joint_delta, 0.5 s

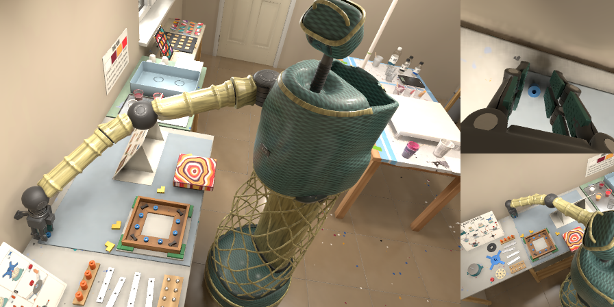R joints 80 17 63 36 103 61 -125, 1017 -257 833, 9 -7 -99, -57 -82 0, 36. Torso joints 821. Base. Camera 890 648 2067, -46 -57 -68, -85 50 16

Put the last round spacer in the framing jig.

R500501500503500499502464 B500500500
